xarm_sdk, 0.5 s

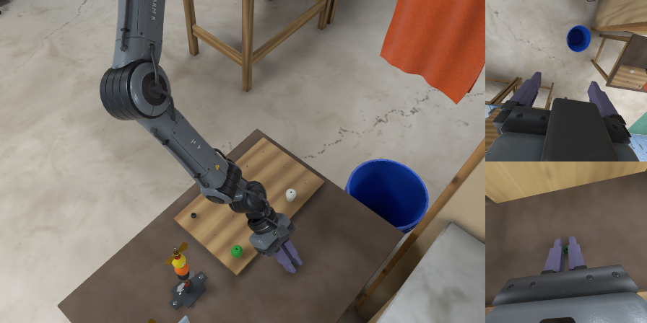R 543 -382 19, 71 0 -70, 1 -100 0, 14. L 541 374 592, 0 0 -100, 0 -100 0, 94. Base. Camera 710 -742 1040, -37 40 -84, 74 68 0
right.set_servo_cartesian([543.2, -382.2, 18.8, 179.6, -45.3, 0.7])
right.set_gripper_position(127)
left.set_servo_cartesian([540.8, 373.9, 591.8, -180.0, 0.0, 0.0])
left.set_gripper_position(850)
base.move(0.0, 0.0, 0.0)

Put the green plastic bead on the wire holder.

right.set_servo_cartesian([537.9, -388.1, 44.8, 179.6, -45.3, 0.7])
right.set_gripper_position(80)
left.set_servo_cartesian([540.8, 373.9, 591.7, -180.0, 0.0, 0.0])
base.move(0.0, 0.2, 0.0)
